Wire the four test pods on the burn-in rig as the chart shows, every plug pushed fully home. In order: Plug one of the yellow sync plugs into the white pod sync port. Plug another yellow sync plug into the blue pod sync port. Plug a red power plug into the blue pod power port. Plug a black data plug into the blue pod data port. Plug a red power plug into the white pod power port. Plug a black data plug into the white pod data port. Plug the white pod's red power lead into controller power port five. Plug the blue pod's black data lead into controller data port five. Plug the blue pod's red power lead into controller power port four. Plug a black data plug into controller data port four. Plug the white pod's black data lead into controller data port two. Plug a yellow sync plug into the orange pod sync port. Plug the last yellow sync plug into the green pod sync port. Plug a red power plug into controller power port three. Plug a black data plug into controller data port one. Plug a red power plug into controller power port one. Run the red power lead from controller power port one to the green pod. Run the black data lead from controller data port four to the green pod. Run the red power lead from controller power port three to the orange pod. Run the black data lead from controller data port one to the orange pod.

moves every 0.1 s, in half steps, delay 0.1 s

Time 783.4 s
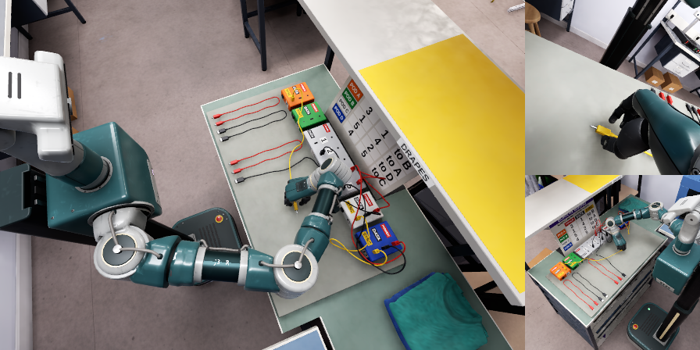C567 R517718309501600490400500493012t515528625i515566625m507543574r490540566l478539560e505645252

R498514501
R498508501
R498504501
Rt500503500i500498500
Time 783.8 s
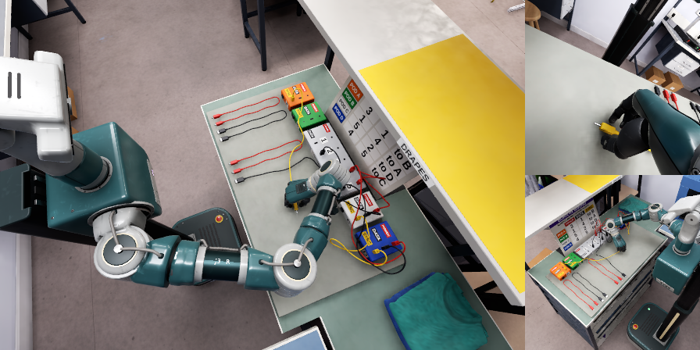C567 R517721309501600490400500493011t515528625i515566625m507543574r490540566l478539560e505646253

Rt500505500i500496500
Rt500506500
Rt500507499i500495500
Rt500508499i500495500
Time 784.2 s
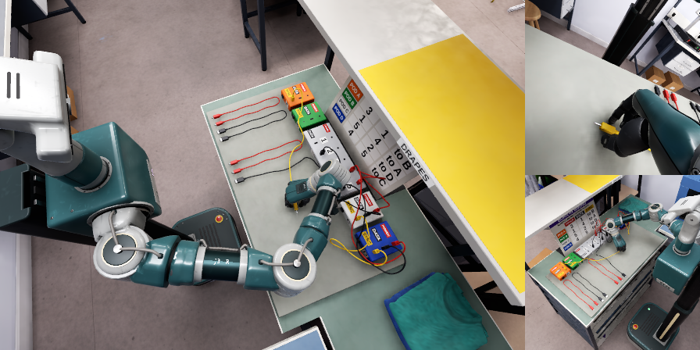C567 R517721309501600490400501493008t515530625i515564625m507543574r490540566l478539560e505646253

Ri501495500
Rt500506500i501494500
Rt500500499i500498500
Rt501506498i501494498m500500499r500500499l500500499
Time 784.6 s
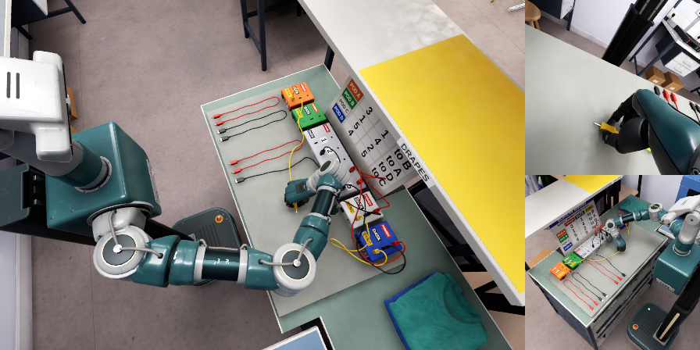C567 R517721309501600490400500493001t515535625i516560626m507543574r490540566l478539560e505646253

Rt501512495i502489495m500500497r500500497l501500497
Rt502516495i503484494
Rt501514495m500500497r500500497l501501497
Rm500500497r500500497
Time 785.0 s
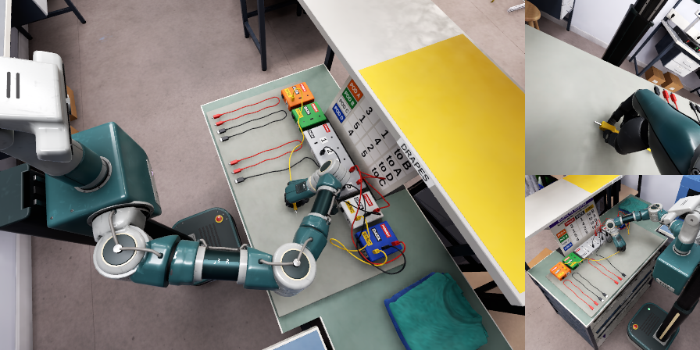C567 R517721309500600490400500493000t515538624i516560625m507543572r490540563l479539557e505647253

Rm500500497r500500497l500500498
Rm500500497r500500497l500500498
Rt501512496m500500497r500500497l500500498
R497500499499502498500
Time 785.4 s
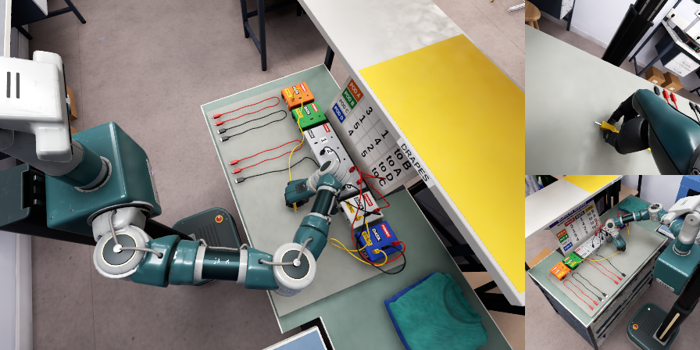C567 R517721309500600490400500493000t515538624i516560625m507544568r490540560l479540554e505647253

R493494499499506498500m500500497r500501498l500501498
R481484499500520500500e501488477
R466478500500534500500
R457478501500544500500m500501498r499501499l500501499
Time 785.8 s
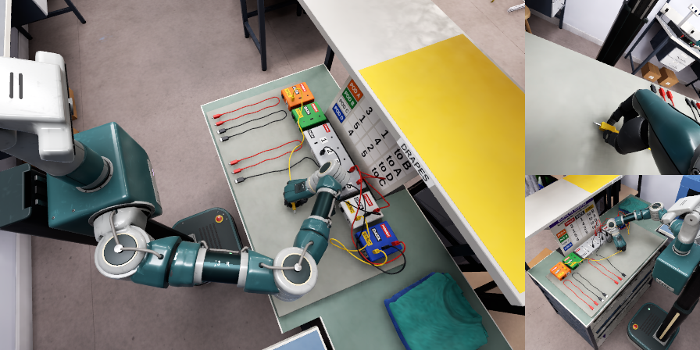C567 R515720309500599490400500503000t515537624i516559625m507544565r490541558l478541552e505646251

R453482505500550500500
R454490507500552500500
R455494509501554502500t502514495r500502499e485496444
R457498512501554502500
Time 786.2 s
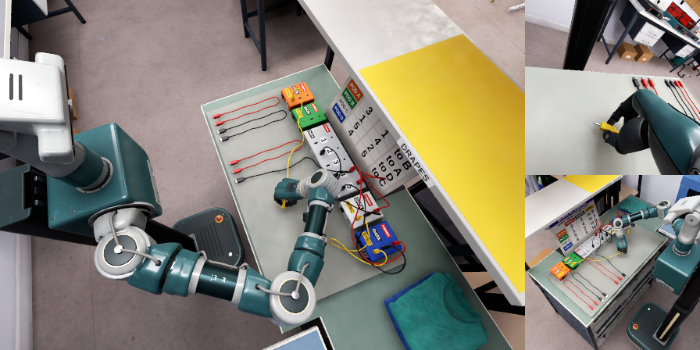C567 R506717310497599490407501537000t515537624i516559625m507545563r490541557l478542551e503645239

R459498513501554502500
R463502516502554499500
R467504518502554499500
R470506521500554500500
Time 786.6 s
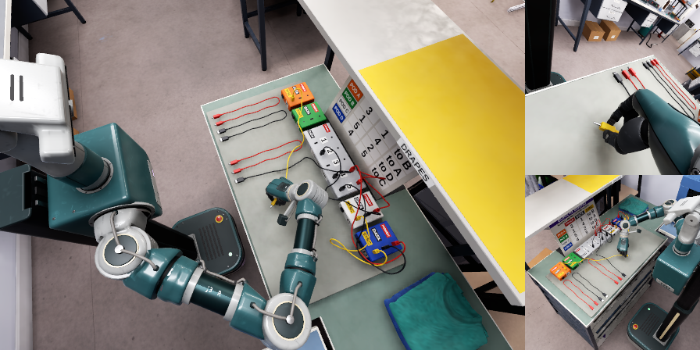C567 R498717313493600493429501570000t515537624i516559625m507545563r490543556l478542551e499644229

R474506523501554502500e487496473
R478508523501552502500e491492480
R483510523502548499500
R488514520502538499500
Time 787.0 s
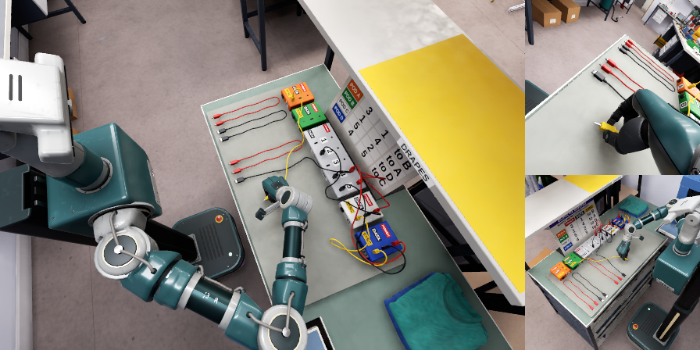C567 R493719317490599496459500591000t515537624i516559625m507545563r490543556l478542551e497643223

R492512514500526500500
R495512507500514500500
R496508505t502510497i501489496
R496504502t500503499i500496499
